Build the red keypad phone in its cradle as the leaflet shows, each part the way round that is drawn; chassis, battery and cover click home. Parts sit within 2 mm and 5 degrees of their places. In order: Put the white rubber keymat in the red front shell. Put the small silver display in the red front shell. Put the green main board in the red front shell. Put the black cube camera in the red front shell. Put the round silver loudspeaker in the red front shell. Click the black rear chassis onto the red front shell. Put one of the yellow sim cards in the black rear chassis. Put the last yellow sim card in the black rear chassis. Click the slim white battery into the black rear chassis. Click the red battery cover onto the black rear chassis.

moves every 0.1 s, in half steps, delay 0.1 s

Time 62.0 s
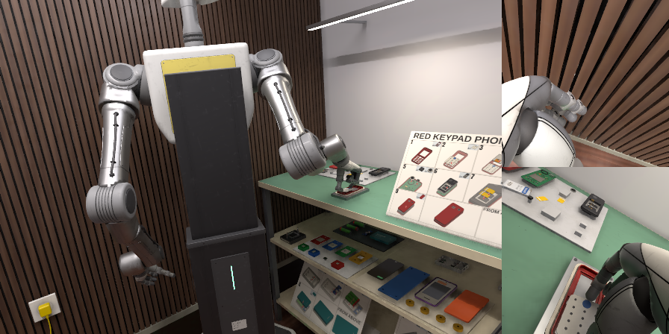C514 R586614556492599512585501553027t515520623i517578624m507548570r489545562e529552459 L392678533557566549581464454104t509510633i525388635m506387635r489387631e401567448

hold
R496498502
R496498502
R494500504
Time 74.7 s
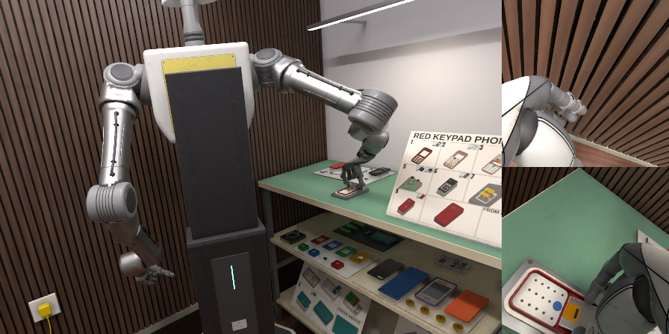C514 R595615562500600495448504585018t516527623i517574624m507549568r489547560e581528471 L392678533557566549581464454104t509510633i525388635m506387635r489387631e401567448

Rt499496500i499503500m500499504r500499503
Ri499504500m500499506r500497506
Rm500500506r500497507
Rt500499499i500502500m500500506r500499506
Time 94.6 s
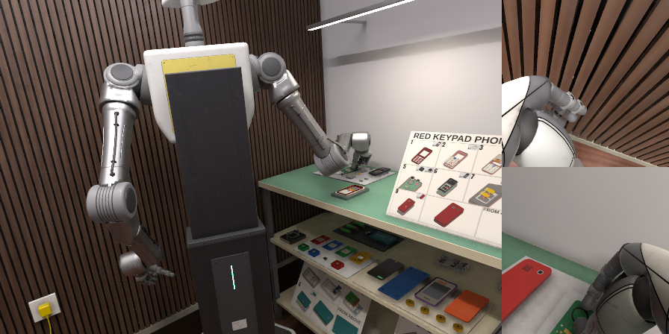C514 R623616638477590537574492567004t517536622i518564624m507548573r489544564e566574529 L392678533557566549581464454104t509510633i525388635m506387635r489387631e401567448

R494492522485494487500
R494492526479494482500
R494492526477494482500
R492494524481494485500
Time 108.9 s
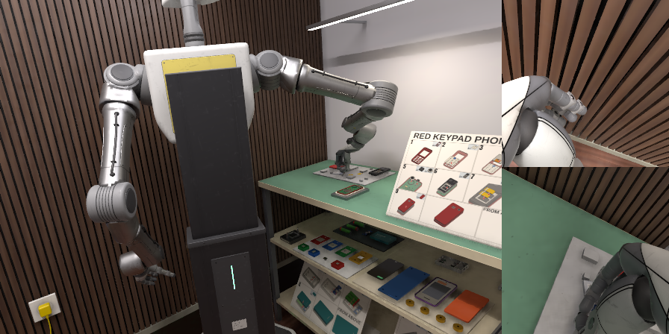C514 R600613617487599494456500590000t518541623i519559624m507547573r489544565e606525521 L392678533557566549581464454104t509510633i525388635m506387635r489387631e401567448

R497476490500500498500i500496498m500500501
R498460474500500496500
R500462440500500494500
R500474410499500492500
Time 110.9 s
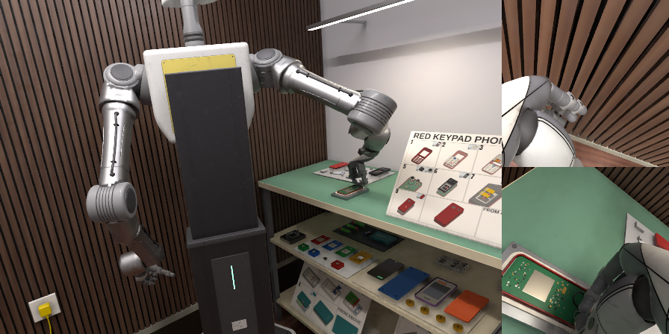C514 R602613563506599492456510589000t518541623i519559625m507547573r489545565e581529471 L392678533557566549581464454104t509510633i525388635m506387635r489387631e401567448

R498502504498500498500
R498506504
R496506504
hold
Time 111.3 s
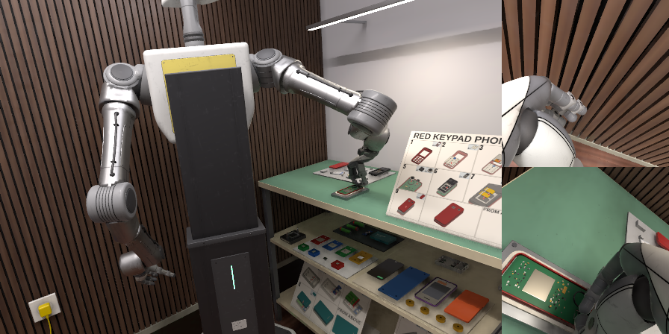C514 R602614563507599491456511589000t518541623i519559625m507547573r489545565e581530471 L392678533557566549581464454104t509510633i525388635m506387635r489387631e401567448

R496500502
R494498502
R494500502
R496500502502502506500
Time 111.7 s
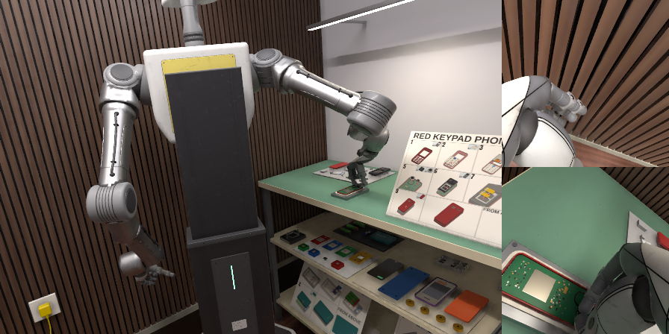C514 R601615563507599491456511589000t518541623i519558625m507547573r489545565e581530471 L392678533557566549581464454104t509510633i525388635m506387635r489387631e401567448

R500500502501502512500
R502500500501502518500
R502498500502500522500
R502498500503500520500
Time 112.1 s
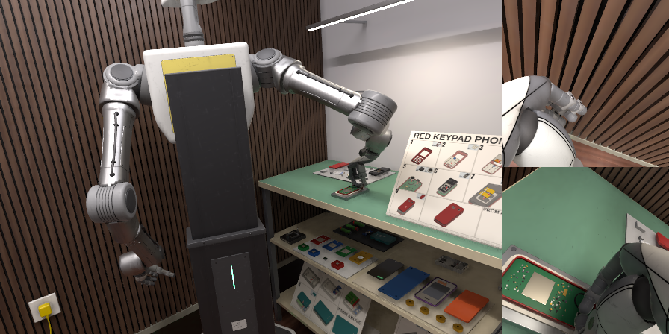C514 R601615563499600492456507590000t518541623i519558625m507547573r489545565e582530473 L392678533557566549581464454104t509510633i525388635m506387635r489387631e401567448

R500498502501500516500
R498498502
hold
R498498502500500500500
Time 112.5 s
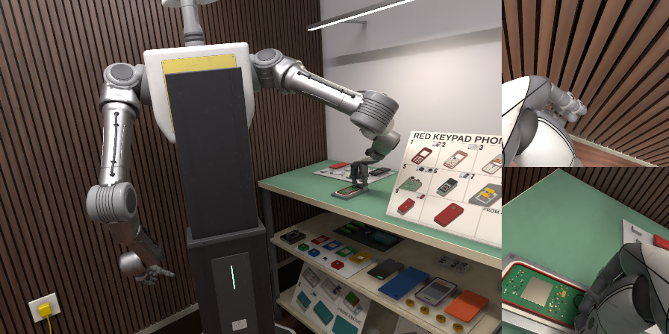C514 R601615563488599493456501590000t518541623i519558624m507547573r489545565e584530475 L392678533557566549581464454104t509510633i525388635m506387635r489387631e401567448

hold
Rt500504498i500497498
Rt500501500i500499500
Rt500499500i500501500
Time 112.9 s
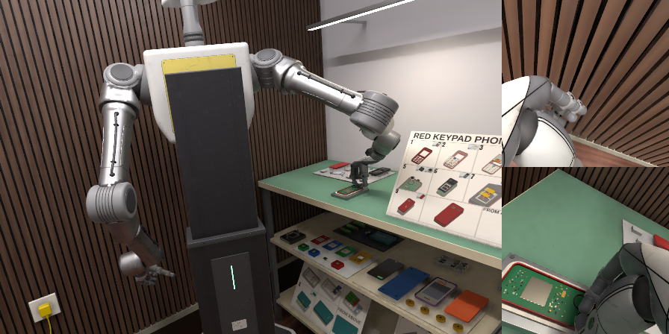C514 R601615563488599494456500590000t518541623i519558624m507547573r489545565e584530475 L392678533557566549581464454104t509510633i525388635m506387635r489387631e401567448

hold
R498498502t500498500i500501500
Rt500497500i500504500m500500502r500499502
Ri500505499r500499504
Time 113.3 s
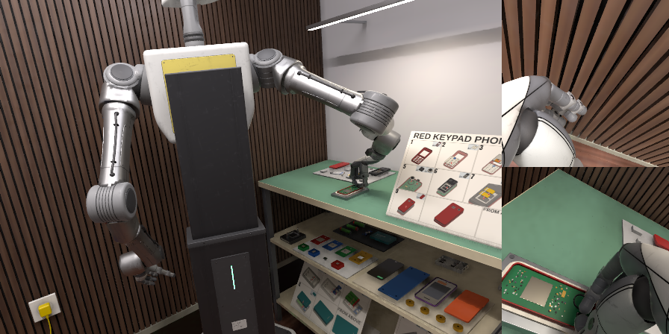C514 R601615563488599493456500590000t518540623i519559625m507547573r489545565e584530475 L392678533557566549581464454104t509510633i525388635m506387635r489387631e401567448

Rt500499499i499504499m499501504r500499505
Rm499500505
Rm500500502r500500502
Ri500499500m500500502r500500501
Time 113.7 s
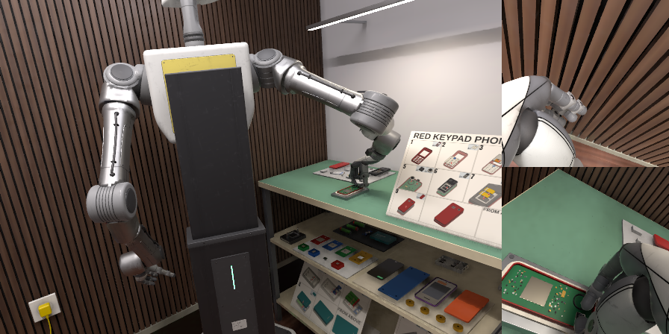C514 R601615563488599494456500590002t518538622i519564624m507547577r489544570e584530475 L392678533557566549581464454104t509510633i525388635m506387635r489387631e401567448

Ri500499500m500500502
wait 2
R500496502
R504484506
R507474509
R504480506
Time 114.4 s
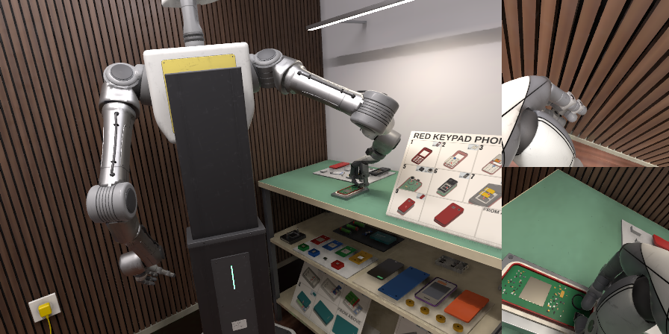C514 R602614564488599494456500590001t518538622i519564624m507547580r489544571e584530475 L392678533557566549581464454104t509510633i525388635m506387635r489387631e401567448

R500492502
hold
hold
R505490512500512500500t500498500i500501500
R510482523500522500500t499495500i499505500e486520497
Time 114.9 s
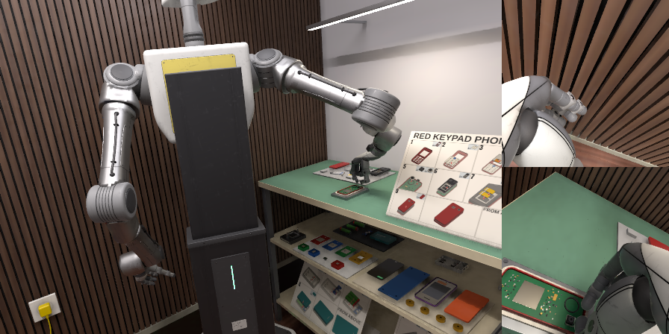C514 R602611564488599493456500590001t518538622i519564624m507547580r489544571e585528475 L392678533557566549581464454104t509510633i525388635m506387635r489387631e401567448

R516482531500532500500t499493500i499507500e474538496
R520486535500538500500i499505500e478536500
R521488538500540500500
R521490538500540498500
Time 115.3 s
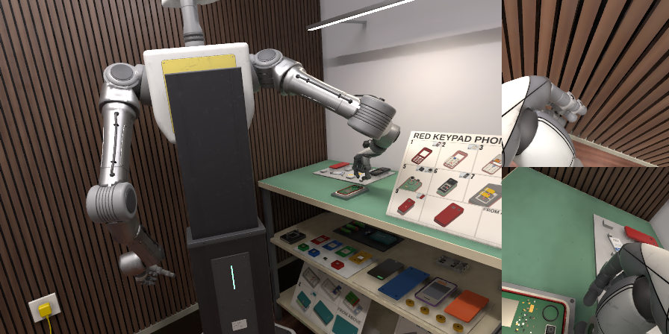C514 R606608570486599496475500597011t517532622i518570624m507547580r489544571e582534475 L392678533557566549581464454104t509510633i525388635m506387635r489387631e401567448

R519494537500540498500
R517496539502540498500
R517496543502540498500
R517496541500540498500
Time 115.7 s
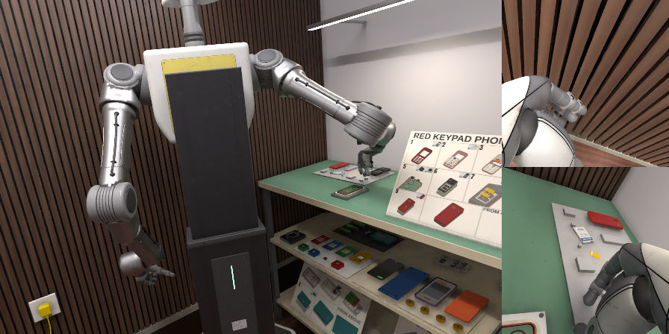C514 R611607578485599500504500600012t516531622i518570624m507547580r489544571e579539477 L392678533557566549581464454104t509510633i525388635m506387635r489387631e401567448

R519498541500540498500
R519500541500540498500
R519500541500540498500e467566542
R519498541500542498500
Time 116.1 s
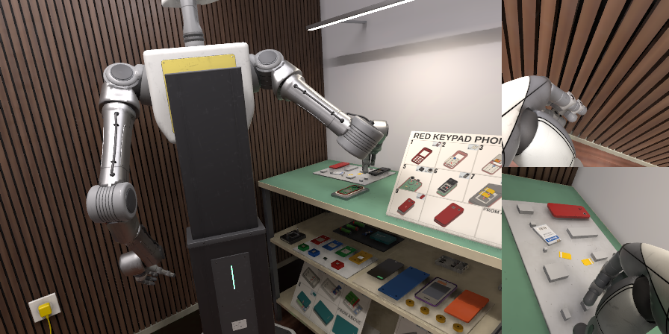C514 R615607586486599504532500595012t516531622i518570624m507547580r489544571e575549483 L392678533557566549581464454104t509510633i525388635m506387635r489387631e401567448

R519498541500542498500
R519498541498540498500
R519498541498540498500
R519498541498540498500
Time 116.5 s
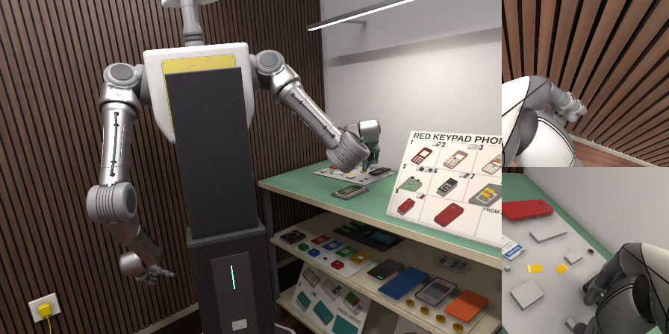C514 R620607595488599508558500581012t516531622i518570624m507547580r489544571e569562493 L392678533557566549581464454104t509510633i525388635m506387635r489387631e401567448

R519500541500540498500
R519500541500540498500
R519500541498540498500
R519500541498540498500
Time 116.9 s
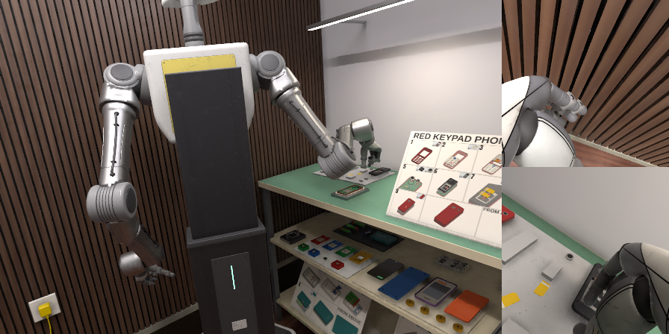C514 R625607603490599512579500561012t516531622i518570624m507547580r489544571e565571507 L392678533557566549581464454104t509510633i525388635m506387635r489387631e401567448

R519500541498540498500
R517502541498540498500
R517502541498542498500
R519504541498542498500
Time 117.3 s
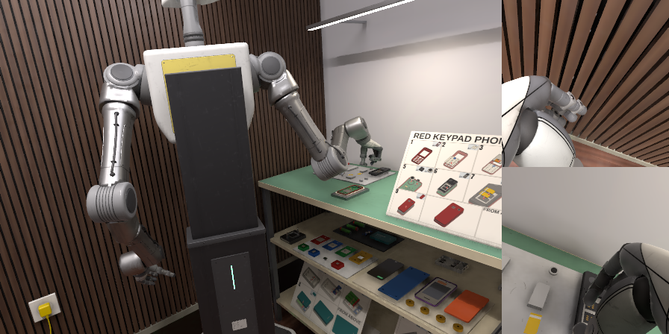C514 R630607611494599513593501536012t516531622i518570624m507547580r489544571e562576523 L392678533557566549581464454104t509510633i525388635m506387635r489387631e401567448

R521504542498540498500
R521504540498540498500
R519506537498540498500
R517508539500540498500
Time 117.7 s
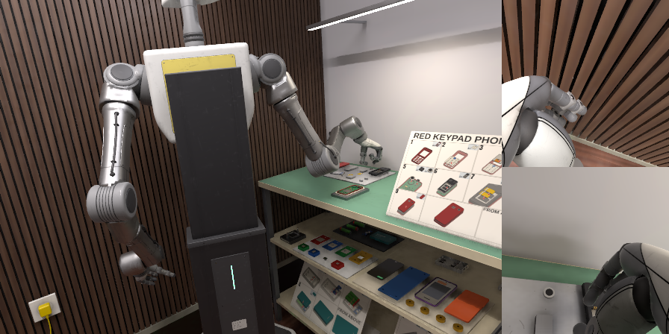C514 R635608620498599514600501507012t516531622i518570624m507547580r489544571e559578541 L392678533557566549581464454104t509510633i525388635m506387635r489387631e401567448

R517512539500540498500
R518514535498536498500
R512520525498526498500
R505524514498514500500
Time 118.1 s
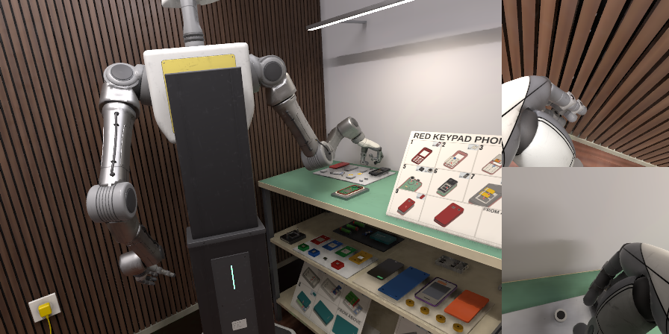C514 R639611627503599514598500479012t516531622i518570624m507547580r489544571e558576557 L392678533557566549581464454104t509510633i525388635m506387635r489387631e401567448

R502516504
hold
R498498498
hold
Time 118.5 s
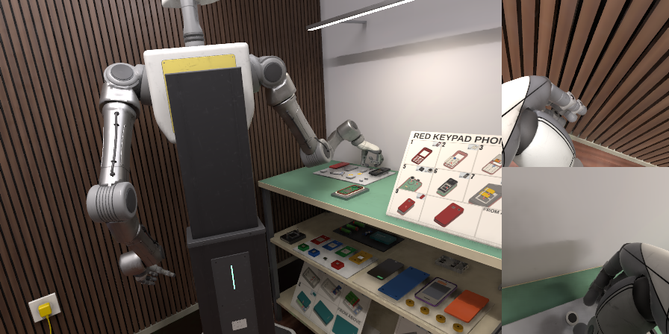C514 R640615629503599513596500473012t516531622i518570624m507547580r489544571e558575562 L392678533557566549581464454104t509510633i525388635m506387635r489387631e401567448

hold
R500506504500500498500
R499514510
R497516508502500498500
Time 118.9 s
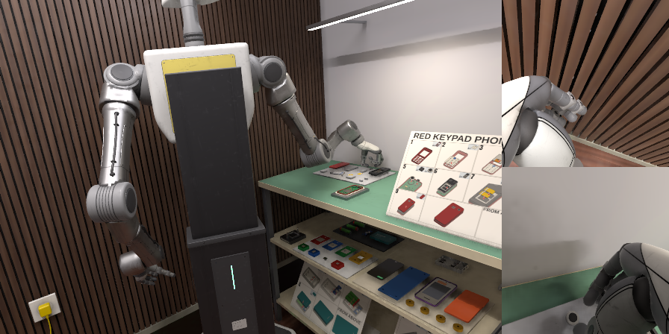C514 R640615630504599513596500473012t516531622i518570624m507547580r489544571e558575562 L392678533557566549581464454104t509510633i525388635m506387635r489387631e401567448

R498512502
hold
hold
hold
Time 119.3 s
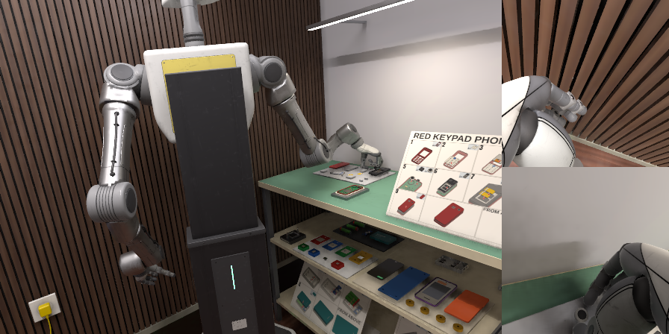C514 R640618631504599514596499473012t516531622i518570624m507547580r489544571e557575562 L392678533557566549581464454104t509510633i525388635m506387635r489387631e401567448

Rt501503500i501496500
Rt501505500i501494500
hold
Rt501505500i501494500
Rt501505500i501494500
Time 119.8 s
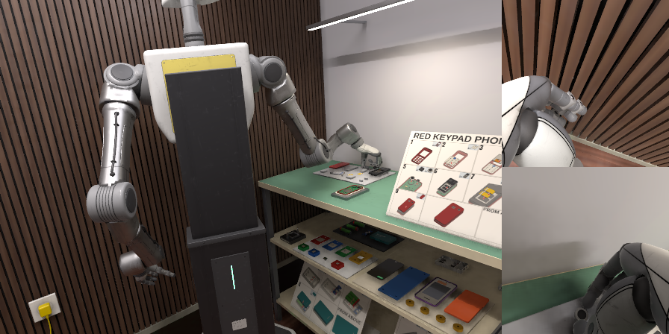C514 R640618631504599514596499473005t517535622i519566624m507547580r489544571e557575562 L392678533557566549581464454104t509510633i525388635m506387635r489387631e401567448

Rt501505500i500494500
Rt500501500i500498499
Rt500504498i500496497m500500498r500500499
R498496498m500500496r500500497
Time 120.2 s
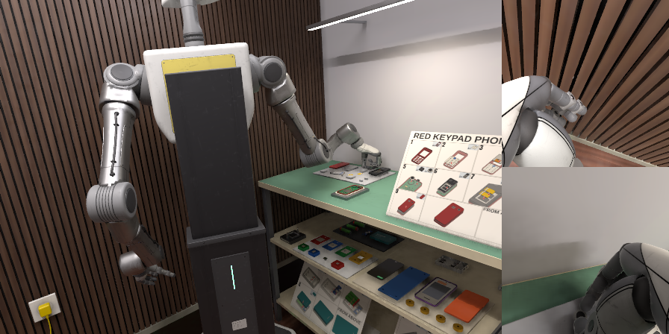C514 R640618631504599514596499473001t517537623i519562625m507547580r489544571e557575562 L392678533557566549581464454104t509510633i525388635m506387635r489387631e401567448

R498488498t501506498i501495498
R498482498m500500497r500500497
R498478500t501505499i501496499m500500497r500500497
R498482500t500504499m500500497
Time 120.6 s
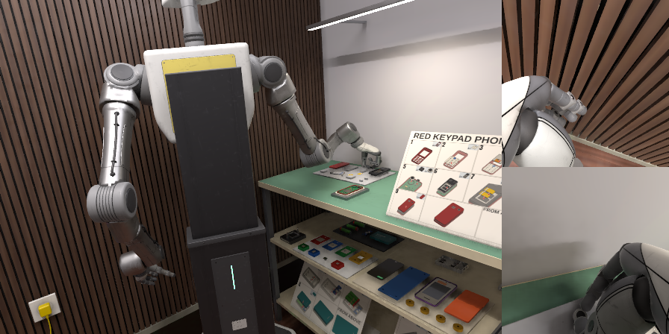C514 R640617631504599514596499473001t517537622i519562624m507547576r489544568e557575562 L392678533557566549581464454104t509510633i525388635m506387635r489387631e401567448

Rr500501498
R498496498
hold
hold
hold
